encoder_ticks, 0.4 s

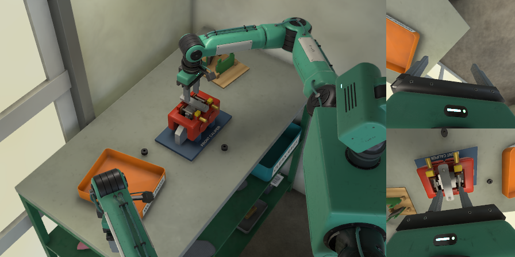R joints 46 80 -42 108 84 -96 57, 486 -511 196, 1 -1 -100, 53 85 0, 41. L joints 81 18 -77 81 80 -98 61, 652 46 202, 0 0 -100, 0 100 0, 110. Torso joints 674. Base. Camera 403 741 1415, 4 -67 -74, -100 -6 0
2570,2964,1569,3279,3008,959,2693,41,2975,2257,1170,2966,2960,928,2739,110,674,0,0,2048

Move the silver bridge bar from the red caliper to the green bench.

2559,2986,1568,3284,3019,974,2685,41,2975,2256,1170,2966,2960,928,2739,110,674,0,0,2048
